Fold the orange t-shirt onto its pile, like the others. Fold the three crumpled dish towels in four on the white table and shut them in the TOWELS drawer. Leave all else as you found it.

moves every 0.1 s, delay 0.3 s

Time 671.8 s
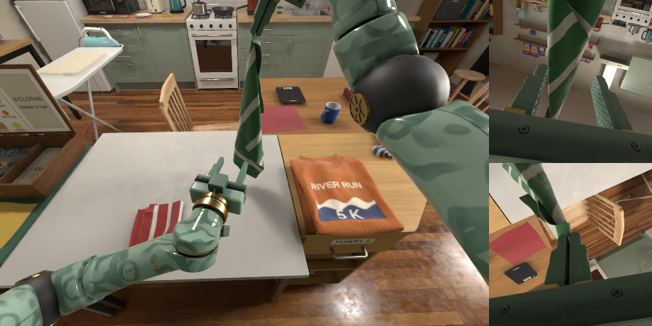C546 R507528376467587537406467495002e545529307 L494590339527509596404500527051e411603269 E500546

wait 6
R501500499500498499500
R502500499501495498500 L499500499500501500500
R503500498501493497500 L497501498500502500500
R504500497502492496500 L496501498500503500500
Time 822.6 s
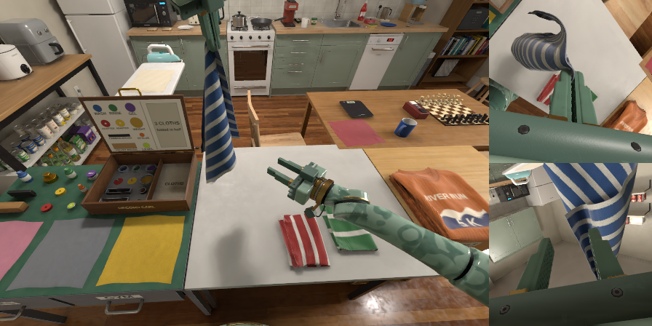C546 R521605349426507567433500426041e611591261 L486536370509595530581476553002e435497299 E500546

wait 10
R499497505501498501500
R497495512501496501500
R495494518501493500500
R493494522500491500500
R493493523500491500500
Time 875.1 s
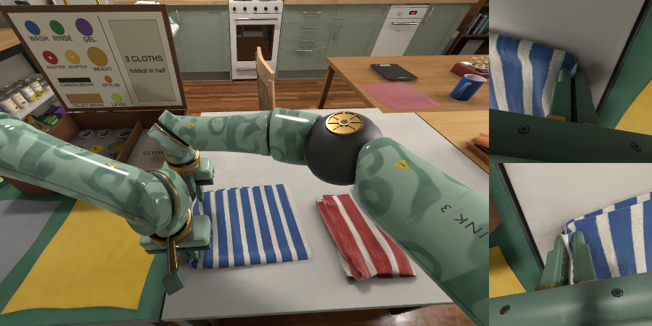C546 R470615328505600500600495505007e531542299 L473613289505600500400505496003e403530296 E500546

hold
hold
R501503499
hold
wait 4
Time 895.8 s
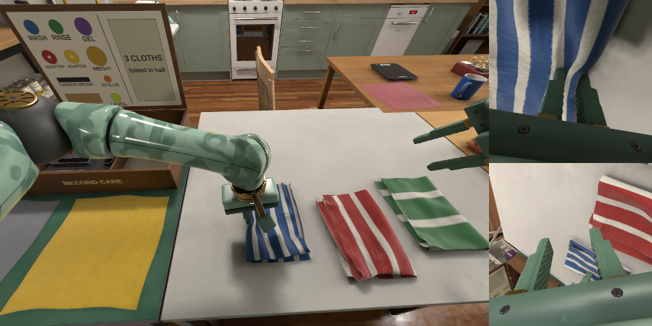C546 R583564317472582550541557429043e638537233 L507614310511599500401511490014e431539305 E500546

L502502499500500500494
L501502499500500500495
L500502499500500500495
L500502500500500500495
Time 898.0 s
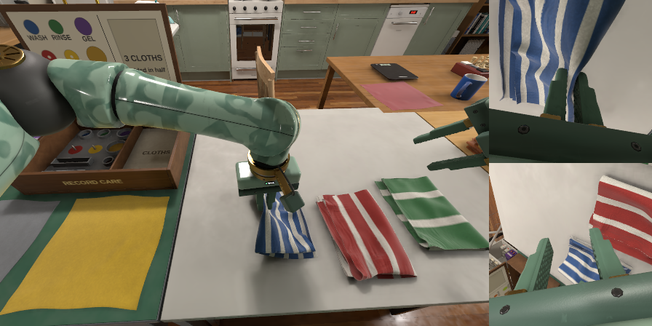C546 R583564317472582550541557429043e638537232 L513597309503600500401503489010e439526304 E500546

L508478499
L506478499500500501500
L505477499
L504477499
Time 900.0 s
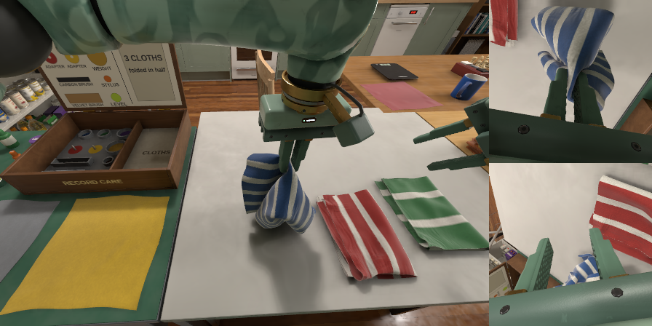C546 R583564317472582550541557429043e638537232 L520566309499600500401499490010e449506297 E500546

hold
hold
hold
hold
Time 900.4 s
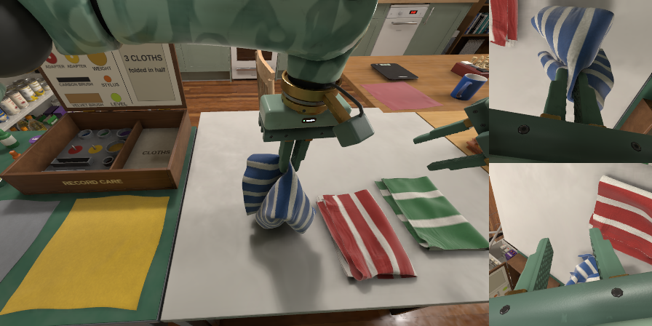C546 R583564317472582550541557429043e638537232 L520566309499600500401499490010e449506297 E500546

hold
hold
hold
hold
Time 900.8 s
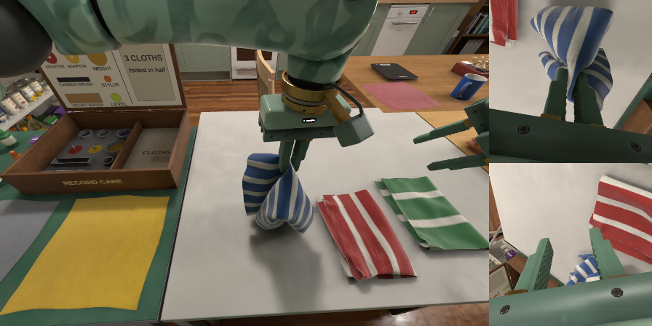C546 R583564317472582550541557429043e638537232 L520566309499600500401499490010e449506297 E500546

hold
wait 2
L505501499
L511503500
L516506500
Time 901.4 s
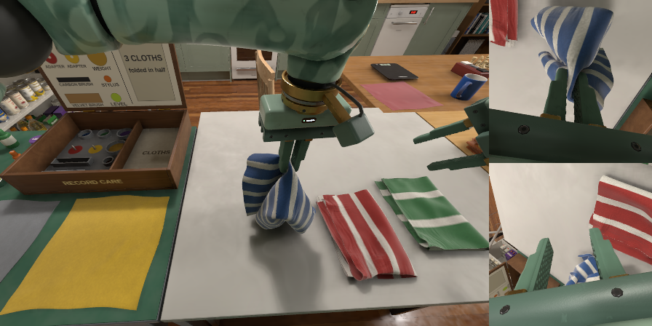C546 R583564317472582550541557429043e638537232 L520566310499600500401499490010e449506297 E500546

L516507500501500499500
L511508500501500498500
L504508499
L497509499500500497500
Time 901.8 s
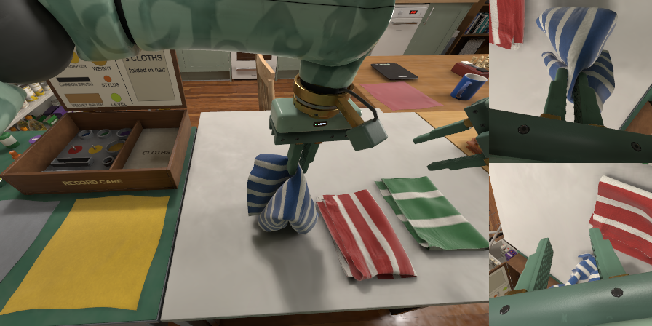C546 R583564317472582550541557429043e638537232 L525568309499600499401499489010e453508297 E500546

L492510500500500497500
L487510500500500497500
L484510499500500497500e477511507
L483511499500500497500e475513507
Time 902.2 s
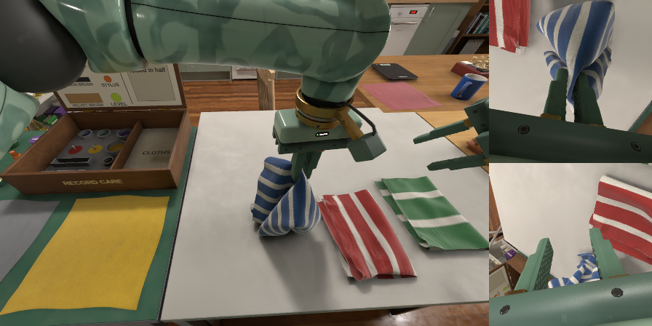C546 R583564317472582550541557429043e638537232 L526572309503600500401503489010e454510298 E500546

L481511499500500497500e475510505
L482511499500500497500e476507503
L482511499500500497500
L483511500499500497500
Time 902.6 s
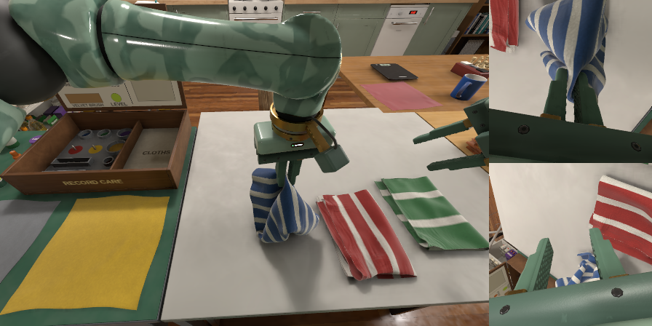C546 R583564317472582550541557429043e638537232 L520577309507600500401507490010e445514301 E500546

L484510500499500497500
L485510499500500497500
L485510499501500497500
L485510499500500497500
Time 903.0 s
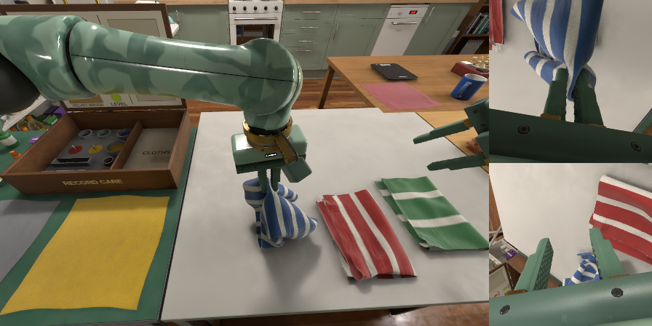C546 R583564317472582550541557429043e638537232 L513582310512599500401512489010e435518302 E500546

L485510500500500497500
L485510500500500497500
L485509499500500497500
L488507499500500498500
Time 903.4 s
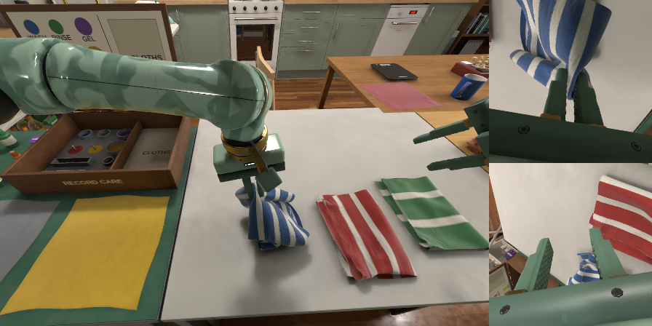C546 R583564317472582550541557429043e638537232 L506586309517599500402517489010e426522302 E500546

L492505499500500498500
L496502500
hold
hold
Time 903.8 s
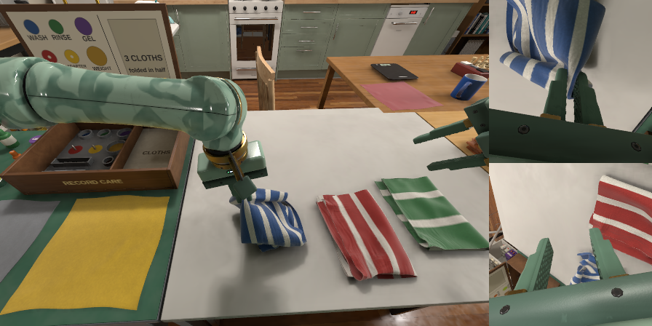C546 R583564317472582550541557429043e638537232 L501590309520598500403520489010e418526301 E500546

L500500499
hold
hold
hold
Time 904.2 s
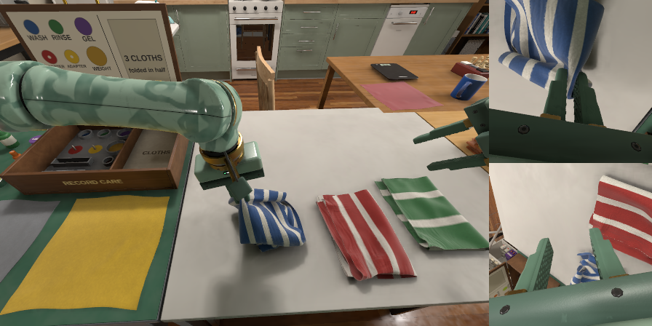C546 R583564317472582550541557429043e638537232 L500590309521598500403521489010e417527301 E500546

L500491501501501502500
L500481503502502504500
L500471505504502506500
L500467508505503508500
L500466511506503508500
L500468512505503508500
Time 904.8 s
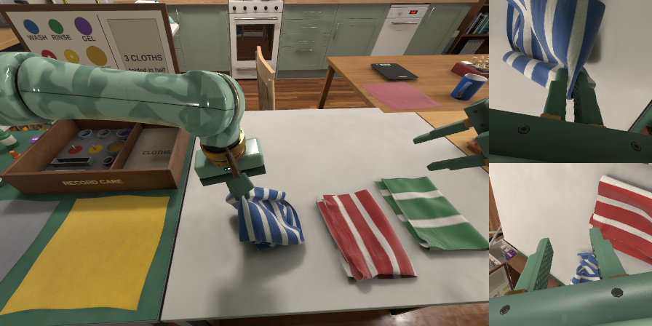C546 R583564317472582550541557429043e638537232 L500587310519598501402519491010e418524301 E500546

L500471514505503508500
L499474516505503508500
L498478517506502506500
L497480519506501503500
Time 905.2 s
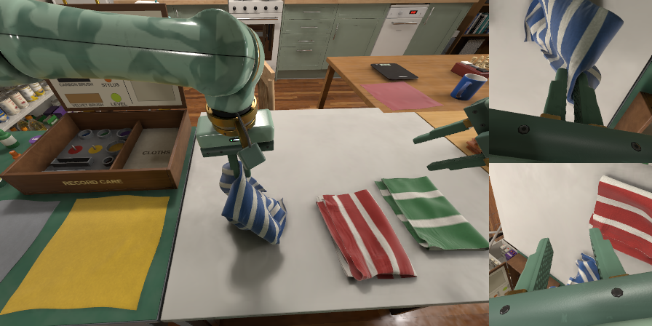C546 R583564317472582550541557429043e638537232 L500573315508599508400508496010e424512299 E500546

L495482523505500501500
L493483526505500500500
L492484529506500500500
L491486530506500500500e499504502
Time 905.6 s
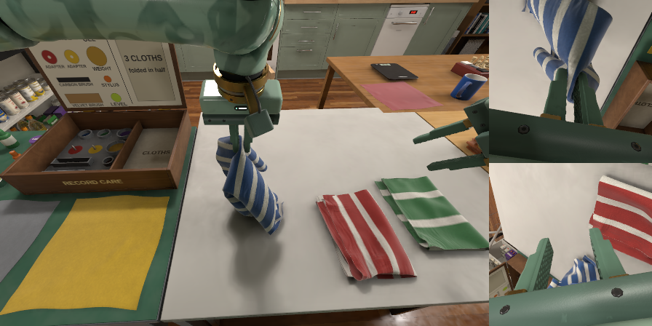C546 R583564317472582550541557429043e638537232 L500564322500599516400500500010e429506297 E500546

L491491525504500500500e498505502
L493495518503500500500e498505502
L496497509
L499498502
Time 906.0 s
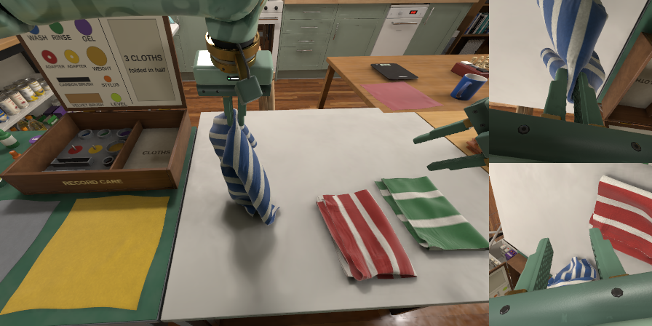C546 R583564317472582550541557429043e638537232 L497557335500597523400500500010e428506297 E500546

hold
hold
hold
hold
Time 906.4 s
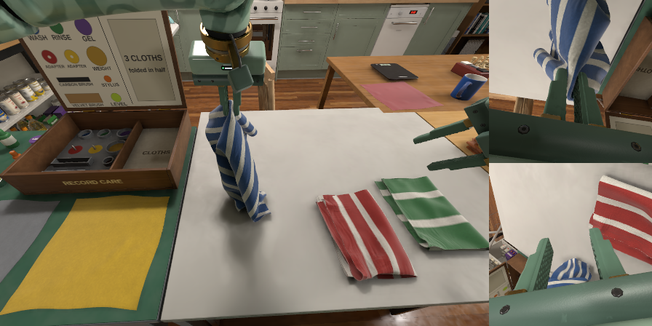C546 R583564317472582550541557429043e638537232 L495556340500597526400500500010e428507297 E500546

hold
hold
R500499499
R500496499 L500496499
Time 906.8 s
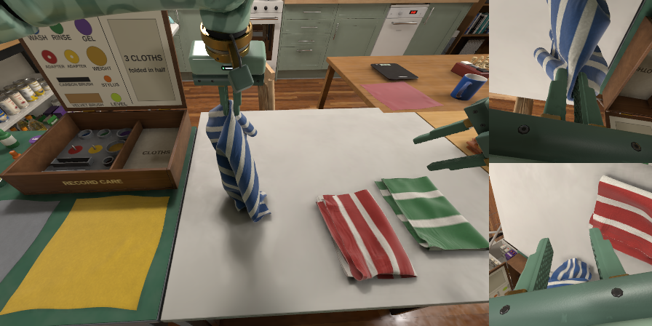C546 R583564317472582550541557429043e638537232 L495556340500597526400500500010e428507297 E500546

R500491499e500492499 L500491499e502490496
R499486499e500486498 L500486498501500500500e502484493
R499482498e499482497 L500481498e503480492
R500480498e499482498 L499480498e503481493
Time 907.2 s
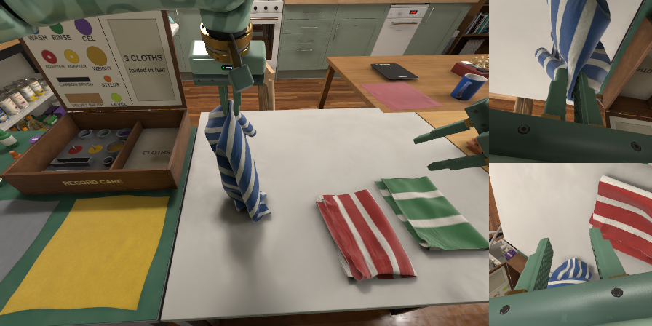C546 R583563317472582550541557429043e638537232 L495556339500597526400500500010e428507297 E500546

R500477499500500500500e499481499 L500476499e504479492
R500478499e499483499 L500478499e503481493
R499483499e499485499 L500483499e502484495
R499484500e499486499 L500484499e502485495
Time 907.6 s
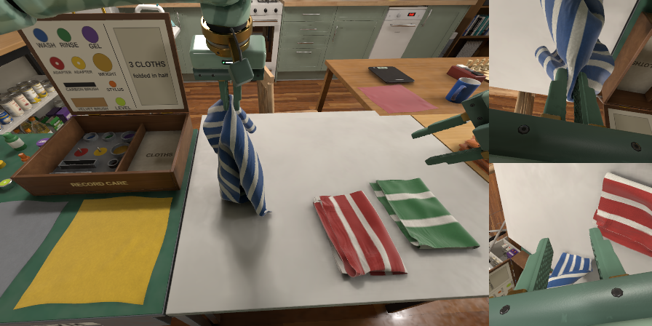C546 R583562320472582550541557429043e638536235 L495555342500596526400500500010e429505297 E500546

R500485500e499485499 L500484500e503485495
R500484499e499485498 L499484500e502485495
R500483499501500500500e499484498 L499483499e502485495
R500482499e499484499 L500482499e503484495
